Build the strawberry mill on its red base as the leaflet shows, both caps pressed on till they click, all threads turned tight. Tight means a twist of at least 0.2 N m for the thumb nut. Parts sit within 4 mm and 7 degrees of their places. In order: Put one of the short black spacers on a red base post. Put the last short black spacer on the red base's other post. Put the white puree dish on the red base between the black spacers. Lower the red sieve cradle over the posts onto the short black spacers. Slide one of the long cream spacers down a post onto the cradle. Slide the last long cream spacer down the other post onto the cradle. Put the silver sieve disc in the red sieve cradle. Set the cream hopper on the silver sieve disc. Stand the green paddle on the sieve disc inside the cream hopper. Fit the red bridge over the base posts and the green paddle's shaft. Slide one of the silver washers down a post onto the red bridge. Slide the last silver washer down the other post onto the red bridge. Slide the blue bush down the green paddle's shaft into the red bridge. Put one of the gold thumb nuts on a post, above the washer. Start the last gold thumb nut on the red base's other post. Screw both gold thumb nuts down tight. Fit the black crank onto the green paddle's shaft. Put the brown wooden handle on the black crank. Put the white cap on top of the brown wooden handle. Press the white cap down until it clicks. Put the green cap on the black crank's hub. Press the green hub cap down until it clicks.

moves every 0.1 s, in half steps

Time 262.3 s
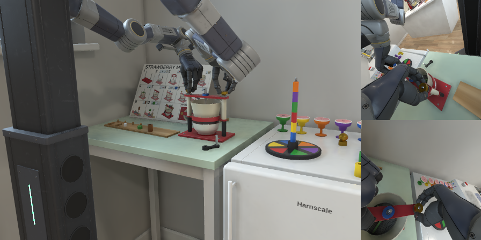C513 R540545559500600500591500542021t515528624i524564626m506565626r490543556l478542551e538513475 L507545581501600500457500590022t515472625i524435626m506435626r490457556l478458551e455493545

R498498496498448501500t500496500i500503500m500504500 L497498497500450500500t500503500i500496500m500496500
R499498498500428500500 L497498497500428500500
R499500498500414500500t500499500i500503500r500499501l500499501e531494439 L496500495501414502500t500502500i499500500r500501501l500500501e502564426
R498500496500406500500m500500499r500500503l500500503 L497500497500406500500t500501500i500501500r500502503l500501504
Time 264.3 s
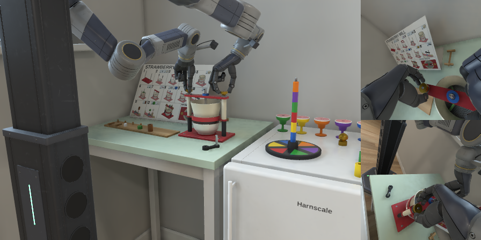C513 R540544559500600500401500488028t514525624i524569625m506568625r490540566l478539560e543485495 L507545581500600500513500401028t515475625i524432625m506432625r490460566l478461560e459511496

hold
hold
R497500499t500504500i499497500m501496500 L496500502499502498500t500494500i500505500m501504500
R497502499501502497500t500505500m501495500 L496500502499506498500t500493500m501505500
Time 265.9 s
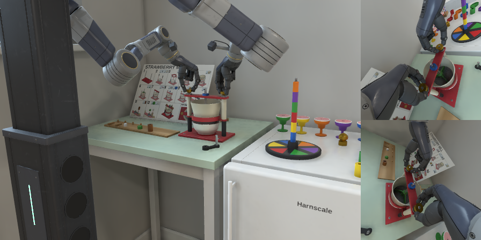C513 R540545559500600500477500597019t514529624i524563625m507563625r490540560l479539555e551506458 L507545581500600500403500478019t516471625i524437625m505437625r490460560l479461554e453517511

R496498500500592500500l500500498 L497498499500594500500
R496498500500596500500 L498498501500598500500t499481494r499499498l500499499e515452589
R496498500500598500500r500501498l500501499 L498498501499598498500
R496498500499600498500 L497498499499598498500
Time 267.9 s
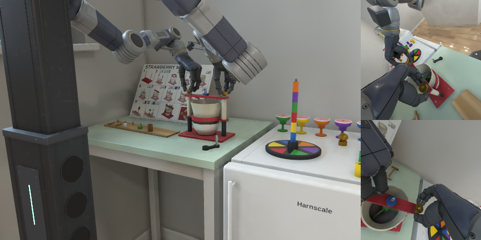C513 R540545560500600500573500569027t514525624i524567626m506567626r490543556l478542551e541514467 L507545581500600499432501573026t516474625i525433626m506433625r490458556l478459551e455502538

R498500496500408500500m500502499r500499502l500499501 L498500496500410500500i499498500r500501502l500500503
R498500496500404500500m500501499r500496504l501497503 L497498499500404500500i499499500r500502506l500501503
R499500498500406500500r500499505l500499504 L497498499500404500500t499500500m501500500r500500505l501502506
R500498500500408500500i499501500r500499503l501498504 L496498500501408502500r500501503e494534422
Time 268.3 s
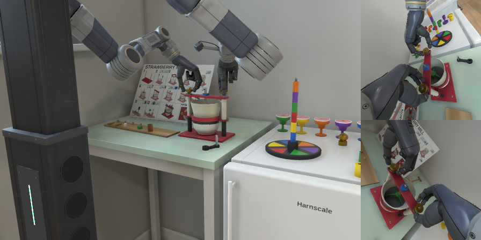C513 R539545559501600500510500599028t514525624i524568626m506568625r490540559l478540553e548510458 L507545581500600499400501510029t516475625i524431626m506432625r490459561l478460555e454514519

R500498500499410503500r500501505l501499505 L496498502500410500500r500500502l501501504
R499498498499410503500 L498498501500410500500r500500502l500500502
R497498499500406500500l500501503 L499500498498408501500r500500502
R496498500500402500500r500500502l500500502 L499500498498404501500r500500502l500500501e502500443
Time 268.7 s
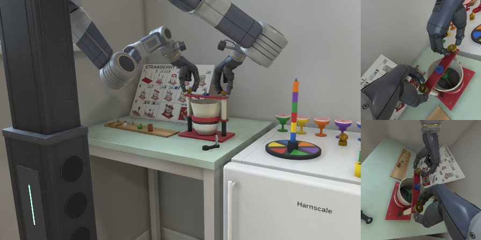C513 R540545559501600499436501577028t514525624i523569626m506568625r490541564l479539559e552502463 L507545581500600499423499436029t515475625i524431626m507432625r490459564l479461559e451519504

R496498500500400500500t501500500 L497498499501402502500r500500502
R496498502500400500500r500499501 L497498499501402502500r500500502
R496498502500404500500r500499501 L499498498500404500500
R496498500500410500500 L499498498500410500500
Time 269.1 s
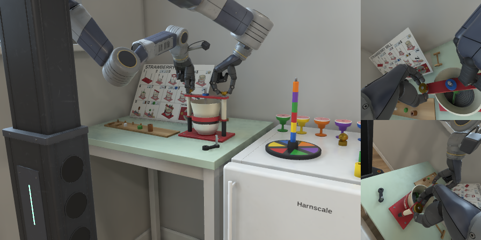C513 R540545560500600500401500513028t515525624i523569626m506568625r490540566l479539560e548492484 L507545581501600499486500401029t515475625i524431626m507432625r490459566l479461559e455516495

R497498499500426500500 L497496499501426502500
R497498497500462500500 L497496499501460502500
L497498499
hold
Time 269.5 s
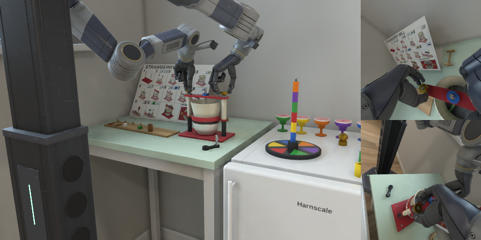C513 R540545560500600500401500488029t515525624i523569626m506568625r490540566l479539560e542485495 L507545581500600500512500401029t515475625i524431626m507432625r490459566l479461559e459512496

hold
hold
Rt500503500i500497500m500498500 Lt500495499i500504499m500502500
R497498499500502500500t500505500i500494500m500495500 L499502498498504501500t500493499i500507499m500505500
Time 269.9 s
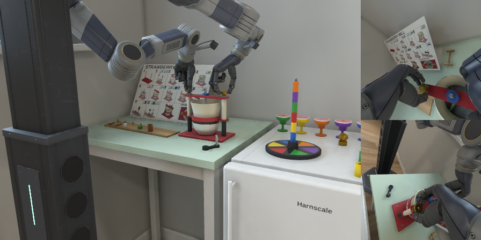C513 R540545559500600500401500488027t515526624i523568626m506568625r490540566l479539560e542485495 L507545581500600500512500401027t515474625i524432626m507432625r490459566l479461559e459512496

R497498499500508500500t500505500 L499500498498508501500i500506500e503496497
R497498497500514500500t499500500i500494500m500495500e511502485 L497498499500514500500t501500500i500502500m500502500
R497498497500528500500i500499500m500495500 L497500499500528500500t501494499m500502499r500500499
R497498497502544499500t500502499i500498499m500499500 L497500499499544498500t501487496i499504498m499505497r500500497l500499498
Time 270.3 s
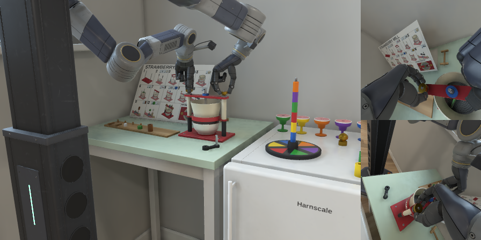C513 R540545560500600500400500501022t514526625i524563626m506563626r490540566l479539560e545487491 L507545581499600499499499400022t515472625i524436625m507435625r490459566l479461559e458513495

R499500498501566497500t501510498i499496499m500498499r500500499l500501499 L497500497499566498500t501482495i498506498m499507497l501500497
R499500498500588500500t502516496i499492498m500495497r500500497l501501498e534548408 L497498499501586497500t500489497i499504499m500504499r500500497l501499497
R499498498500598500500t503517496i499491498m500493497l501501497 L496498502502596499500m500505499r500500497l501499498
R497498497500598500500i498490497r500500497 L498498501502598499500t499489497i499505498r500500497l501500498
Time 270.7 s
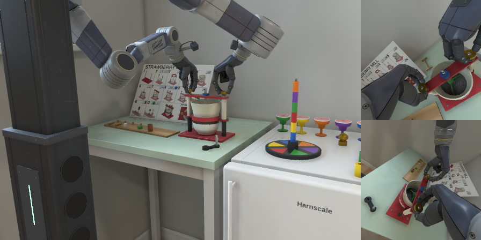C513 R540545559501600499425501566019t514529624i524563626m506563625r490540563l479540557e552497472 L507545581499600499435499424020t516470624i524436625m506436625r490459562l479460556e453518498

R497498499500596500500t503517495m499491496r500500497l500500498e504536425 L498498501499598498500t499487496i499506498m500506497r500500497l500500498
R497498499502594499500t504517495r500500497l500500498 L498498501499596498500t499484495i499507498m500506497r500500497l500500498
R497498499502592499500r500500497l500500498 L498498501499592498500i499506498l500500498e514478570
R497498499501590502500r500500497l500501498 L497498499499590498500r500499497l500499498
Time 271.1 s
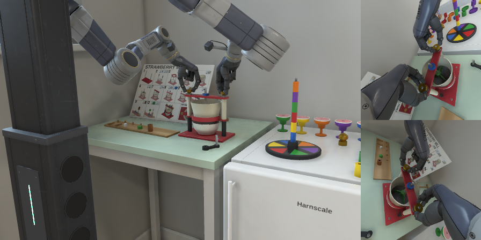C513 R540545559501600500477500597019t515529624i524563626m505563625r490540560l479540555e552505458 L507545581499600500403499477019t516470624i523437625m506436624r490459559l479460553e453517511

R496498500501590502500 L500498500499592498500l500499498
R496498500500592500500r500501498l500501498 L500496500499594498500
R496498500499596498500 L500496500499596498500e511444589
R496498500499598498500 L499496498499598498500t498484495r499499499l500499499
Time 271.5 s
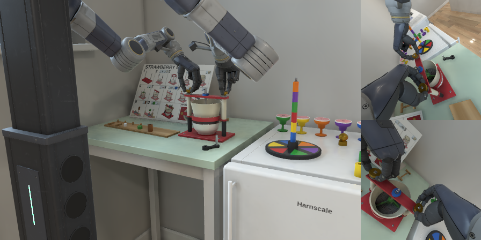C513 R540545559500600500554500584019t515529624i524563626m505563625r490541558l478541552e546511461 L507545581500600500416500554019t516471624i523437625m506437624r490459557l479459551e455508529

R497498499500588500500r500501499l500501498e472504563 L499496498500588500500
R497498499500570500500 L499496498500570500500
R497498499499560498500 L499496498500560500500
R497496499497552499500t503517495i499490497r499501499 L499496498500552500500
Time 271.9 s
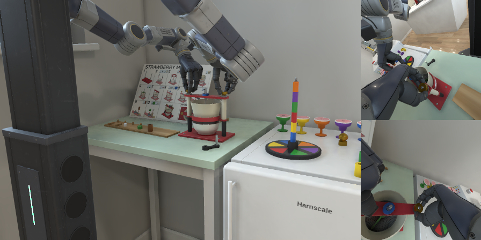C513 R540545559500600501589499546019t515529624i524563626m505563625r490542557l478542551e540512472 L507546581500600499455501589019t516470624i523436625m506437624r490458556l478458551e455495544

R497496499498530501500 L498496496500530500500
Lt496485495r500499500
hold
hold
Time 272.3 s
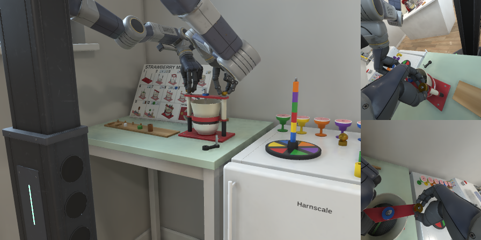C513 R540545559500600501593500538019t514529624i524563626m505563625r490542556l478542551e538512475 L507546581500600499463501593019t515470624i523436625m506436624r490457556l478458551e455489548

R497498499497496499500t502512497i498493498m500494498 L498496496500496500500t498490497i499505499m500504499
R497498499500490500500t501504499i500498499m500498499 L498496496500490500500t500497500i500501500m500501500
R497498499500476500500t500499500i500501500m500501500e515496483 L498496496501476502500t501501500i500499500m500499500
R497498499500460500500t500498500i500502500m500502500 L500496496501458502500t501502500i500498500m500498500
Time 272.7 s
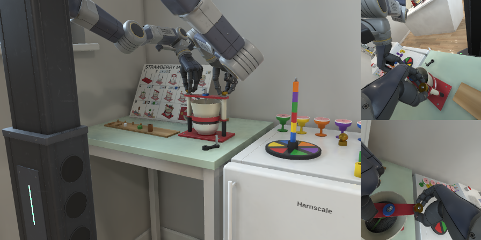C513 R540545560500600500588500547021t515528624i524564626m505564625r490542556l478542551e540512473 L507545581501600499454501589022t515471624i524435625m506435625r490457556l478458551e455493545

R499498498498438501500t500497500i500503500m500503500 L498498496501438502500
R498498496498422501500t500497500i500504500m500504500e528496443 L496498495498422501500m500499500e504562431
R498498496500412500500t500497500m500502500 L496498495498410501500i500501500
R498498496500404500500t500499500i500503500m500501500r500499502l500499501 L497500497501404502500
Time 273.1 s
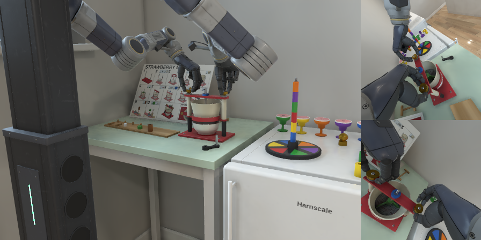C513 R540545560500600499542501591029t514524625i524568626m505568625r490542556l478542551e546511462 L507545581500600499409501542025t515474624i524434625m506434625r490457556l478458551e455507530

R498500496500404500500m501500500r500499504l500498504e536470466 L497500497501406502500
R499500498501408502500t500501500l501497504 L497498499500408500500
R500500500501410502500i499499500m501501500r500499506l501499505 L498498501500410500500e493528425
R500498500500410500500 L498500501501410502500
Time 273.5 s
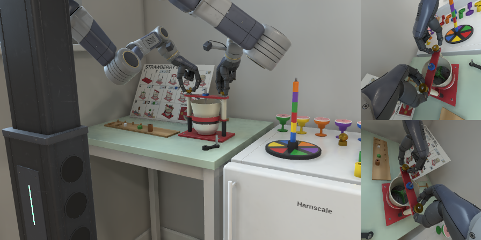C513 R540545559501600499473501596029t514525625i524569626m506568625r490541562l478539556e553504458 L507545581500600499404500472024t515473624i524434625m506434625r490457556l478458551e453517512

R498498501500408500500r500499505l500500503 L499500498501408502500
R497498499501404502500r500500502 L499498498500404500500
R496498500501400502500r500500502l500500502 L497498499500402500500e509492449
R496498500500400500500 L497498499499402503500
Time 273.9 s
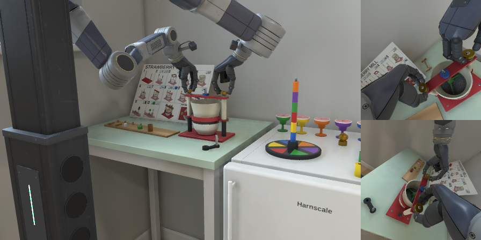C513 R540545559500600500420500560028t515525625i523568626m506569626r490540565l478539558e553497471 L507545581501600499440500420024t515473624i524434625m506434625r490457556l478458551e452519498

R496498500500402500500l501500501 L499498498499404503500
R497498499500408500500 L500498500501410502500
R497498499500418500500 L499498498501418502500
R496498500500450500500 L497496499501448502500
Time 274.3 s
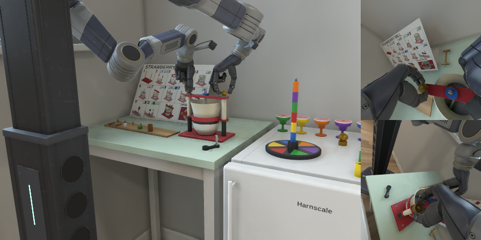C513 R540545560499600500400499491028t515525625i523568626m506569626r490540566l479539559e544486493 L507545581500600499508499400024t515473624i524434625m506434625r490457556l478458551e458512495

R497498497499482498500
hold
L497498497500500500500
hold
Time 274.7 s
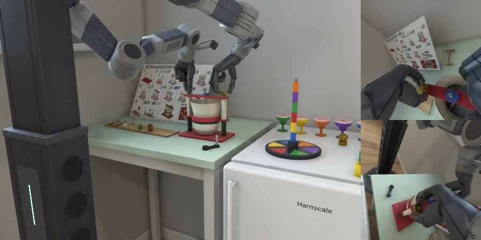C513 R540545559500600500401500487028t515525625i523568626m506569626r490540566l479539559e542484496 L507545581500600499512499401024t516473624i524434625m506434625r490457556l478458551e459511496

hold
L498500501
hold
hold
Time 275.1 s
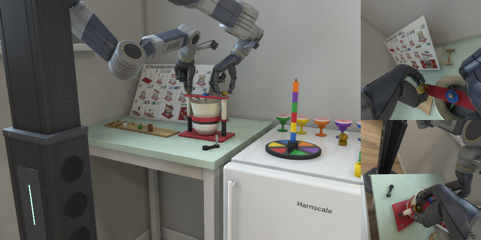C513 R540545560500600500401500487028t515525625i523568626m506569626r490540566l479539559e542484496 L507545581500600499512499401024t516473624i524434625m506434625r490457556l478458551e459511496

R497500497502504499500t500504500i500495500m500496500 L497498497502502499500t499501500i500502500m501502500r500503510l501503509
R494498496503506501500t500506500i500493500m500494500 L497498497502504499500i500504500m501504500
R494498496501510502500i500493500 L497500497500508500500
R497498497500516500500t501501500m500494500 L497500497500514500500t500497500i500501500m500501500
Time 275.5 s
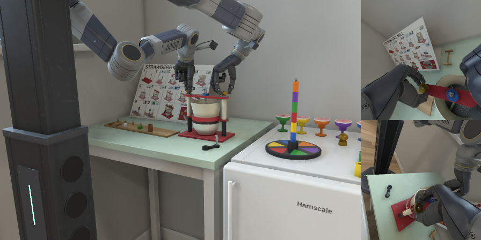C513 R540545560500600500400500494022t514527625i524563626m506564626r490540566l479539559e544486494 L507545581500600500507500400023t515474624i524436626m507436625r490460566l479461559e459512496

R497498497500526500500t501504499i500496499m500499499e521508472 L497500497500526500500t501491498i499503498m499503498r500499499l500499499
R497498497500542500500t501510497i499494498m500497498r500500499l500500499 L498500496500542500500t501485496i499506498m499506497r500500497l501500497e487512495
R498500496500568500500t502517495i499491497m499494497r500500497l500500497 L499500498500568500500t501485495i499508497m500507497l501500497
R498498496502588499500t503520494i498490497m499492497 L497498499499588498500t500486496i499509498r500500497l501500497
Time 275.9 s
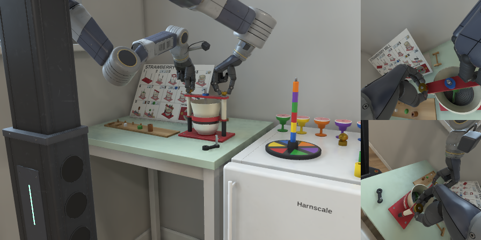C513 R540545559500600500403500526019t513528624i524562626m506563625r490540565l479539558e550491482 L507545581500600500475500403019t516470623i524436625m506436624r490460563l479461557e455515495

R497498497500596500500r500500497l501501497 L497498499499596498500m500507498r500500497
R497498499500598500500t505518495r500500497l501501498e514540414 L497498499502598499500l500500498
R497498499500596500500l501501498 L497498499502598499500r500500497l500500498
R497498497500594500500i498489496r500500497l500500498e488542444 L497498499500596500500e509488563
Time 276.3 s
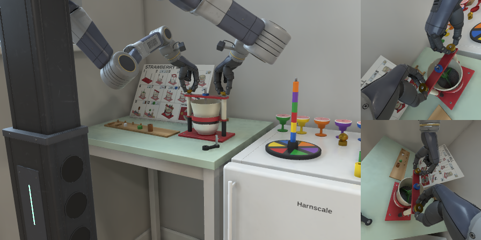C513 R540545559500600500453500588018t513529624i524562626m506563625r490540561l479541554e554501462 L507545581499600500412500453019t516471624i524437625m506437625r490460560l479461554e452519503

R497498497500592500500 L499498498499592498500r500499497l500499498
R497498499500592500500r500501497l500500498 L499498498499590498500
R497498497500592500500 L497498497499592498500
R497498497500592500500 L497498497500594500500t500485496i499506498m500505498r500499498l500499499e513454583
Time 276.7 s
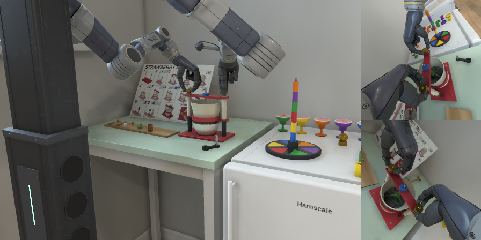C513 R540545559499600501521500598018t513529624i524562626m506563625r490541558l479540552e549509457 L507545581500600500402500521019t516471624i524437625m506437625r490459558l479460552e454514519

R497498497499594498500m500491496r500501498l500501499 L497498499500594500500
R497498497499598498500 L498498496499596498500
R497498497499590498500 L497498497501588497500r500498499l500499499
R497496497497574499500r500501499l500501499 L497498497501572497500
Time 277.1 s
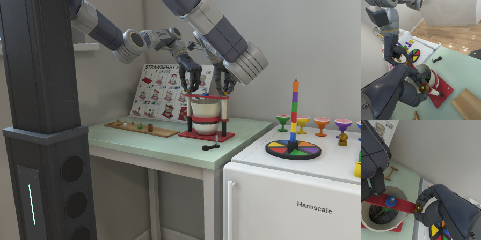C513 R540545559499600501578500562018t514529624i524562626m506563625r490542556l478541551e541514466 L507545581500600500438500578019t516471624i524437625m506437625r490458556l478458551e455501537

R497496497497564499500 L498498496500562500500
R497496497497550499500e485488552 L498496496500550500500
R497496497497526499500
L496498495502506499500
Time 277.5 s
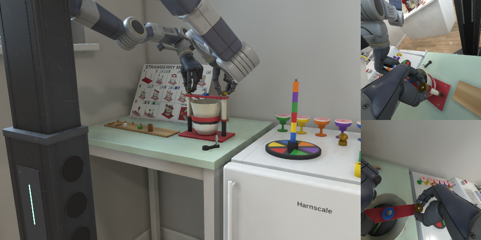C513 R540545559500600501593500537018t514529624i524562626m506563625r490542556l478542551e538513475 L507545581500600500462500593019t516470624i524436625m506437625r490457556l478458551e455490547

Lt498486496i498508498
hold
hold
R495496498499496498500t503514496i498490497m500493497 L497498497500496500500t499489497i499506498m500505498
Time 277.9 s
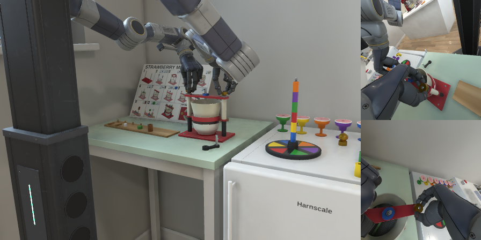C513 R540545559500600501593500537018t514529624i524562626m506563625r490542556l478542551e538513475 L507545581500600500463500593019t515470624i524436625m506437625r490457556l478458551e455491547

R495496498499490498500t501505499i499496499m500497499 L497498497500488500500t500496499i500502499m500502499
R497496497500476500500t500499500i500501500m500501500 L498498496500474500500t500501500i500499500m500499500
R497498497498458501500t500498500i500502500m500502500 L497498497500458500500t500502500i500498500m500498500
R497498499497436499500t500497500i500502500m500503500e524500453 L496498495499436498500t500502500i500497500m500497500e503556445
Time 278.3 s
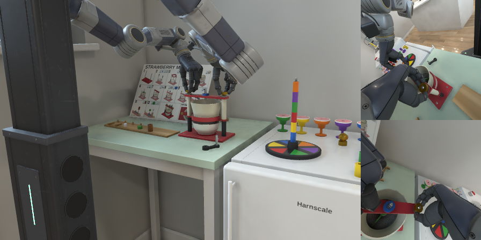C513 R540545559500600500581500559023t515527624i524565626m506565626r490542556l478542551e539514471 L507545581500600500440500580024t515473624i524434625m506435625r490457556l478458551e455497542

R497498499499418498500t500496500i500503500m500504500 L497498497500418500500m500498500
R498500496500408500500e534490441 L497500497500408500500
R498500496500402500500t500499500i500504500m500501500r500499502l500498502 L498500496500404500500
R499498498500404500500i500502499r500499504l500499503 L497498497500406500500r500501501l500500501
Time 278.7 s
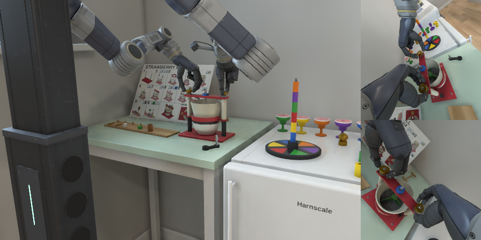C513 R539545559500600500523500597029t514524624i524569626m506568626r490542557l478541552e546511459 L507545581500600500402500522026t515474624i524432625m506433625r490457556l478458551e455511524

R502498499500408500500l500499504 L497498499500408500500e492534423
R500500500500410500500i500499499r500499506l501498504 L498500501500410500500l500501501
R500500500500410500500m501500500l501498504 L498500501500410500500m500499500r500501502l500500501
R497498499500408500500r500499505l501499504 L497498499500408500500t500501500r500501504l500500501e495514435
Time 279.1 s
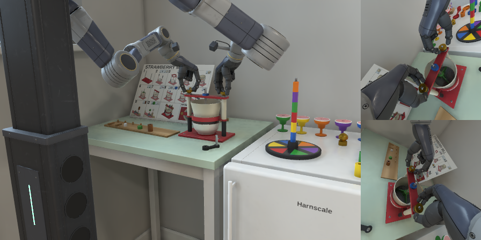C513 R540545559501600500463500593029t515525624i524569625m506568626r490540563l479539556e552504459 L507545581500600500407500462026t515474624i524432625m506433625r490458557l478459552e452518507

R497498499500404500500r500500502l500500502 L497498499500404500500l501502503
R497498499500400500500r500500502l500500502 L497498499500402500500l501501503
R496498500500400500500 L499498498500402500500i499499500r500502503l501502505
R496498502500402500500 L499500498498402501500r500502504
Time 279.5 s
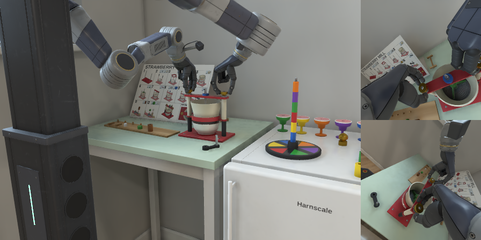C513 R540545559500600500406500535029t515525624i524568625m507568626r490540566l478539559e551495476 L507545581501600500466500406028t515475624i524432625m506432625r491460562l479461557e453518496

R496498502500404500500 L497500499498406501500
R496498500500420500500 L497498499501420502500l500500502
R497498497500456500500 L497496499501454502500r500499501e526472506
L497496499r500499501
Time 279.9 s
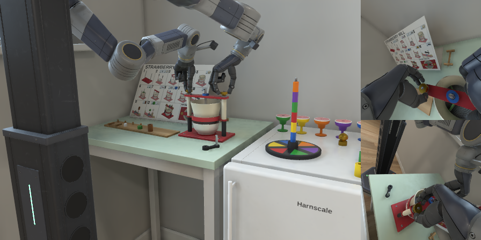C513 R540545560499600500401499488029t515524625i524568625m507568626r490540566l478539559e543486495 L507545581500600500513500401028t515475624i523432625m506432625r491460565l478461559e459511495

Rt501501500 Lr500499501
hold
hold
R496500500t500502500i500499500m500498500 L498502501500502500500t500499500i500501500m500501500
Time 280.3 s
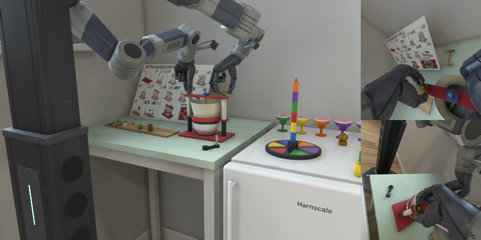C513 R540545559500600500401500489028t515525625i524568625m507568626r490540566l478539559e543486495 L507545581500600500512500401028t515475624i523432625m506432625r491460565l478461559e460511495

R496500502499504498500t500505500i500496500m500494500 L497502503500506500500t500496500i500504500m500504500
R496498500499508498500t500505500e503496497 L496500502500510500500
R495498498500514500500t499500500i500496500m500494500e512498487 L497498499500514500500t500499500i500504500m500504500
R497498497502528499500i500496500m500499499 L497500497500528500500t500501500i500504500m500504500
